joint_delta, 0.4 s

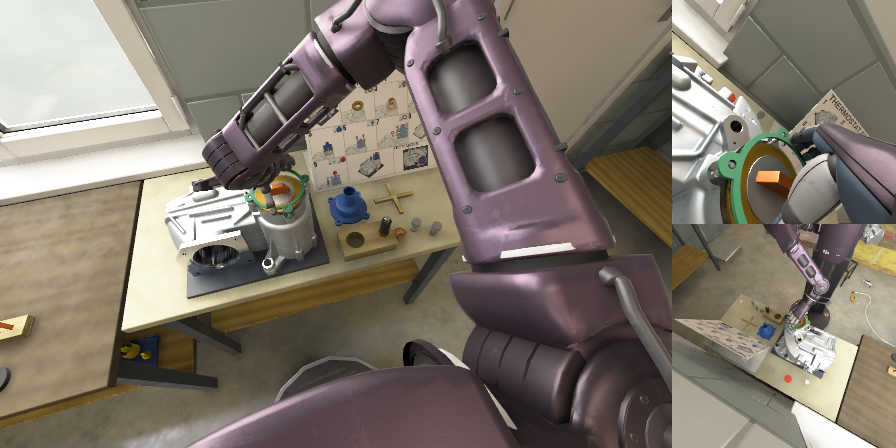R joints 114 10 -130 108 68 -73 118, 503 -36 926, -1 -14 -99, 95 -31 3, 81, tips 13 -19 98, 18 98 100, 4 97 101, -11 94 100, -24 89 85. Torso joints 639. Base. Head -20 57. Camera 118 -26 1347, 52 -19 -84, -34 -94 0

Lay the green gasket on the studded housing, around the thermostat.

R480496492494481502513500t500502501i499491503m501494501r502497501 B500500500
